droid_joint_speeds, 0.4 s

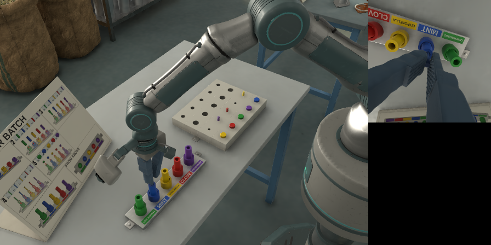R joints -29 48 84 3 47 42, 588 319 117, 0 4 -100, 25 97 4, 6. Torso joints 269. Base. Camera 220 849 929, 31 -66 -68, -92 -40 -4

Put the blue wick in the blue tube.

[0.00, 0.06, 0.01, 0.01, -0.07, -0.01, 0.95, 0.000, 0.000, 0.000, 0.000]
